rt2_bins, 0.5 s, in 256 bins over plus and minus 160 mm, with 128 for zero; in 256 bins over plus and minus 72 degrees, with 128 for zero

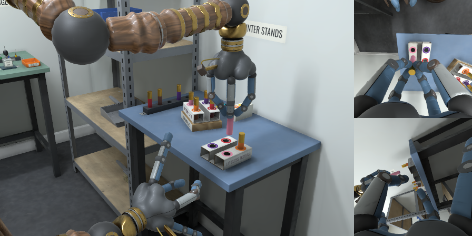R 602 58 819, 65 76 1, -70 61 -37, 40, tips 0 -30 179, 146 0 158, 0 30 179, -146 0 157. L 723 200 981, 4 0 -100, -99 11 -4, 13, tips 0 13 178, 16 0 179, 0 -19 178, -16 0 179. Base. Camera 591 -729 1366, -2 91 -40, 100 3 0

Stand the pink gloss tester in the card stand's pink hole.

0 128 128 128 128 128 128 203 128 128 128 128 128 128 128 128 128 128 128 128 130 125 88 129 131 127 255 128 128 128 128 128 128 128 128 128 128 128 128 128 128 128
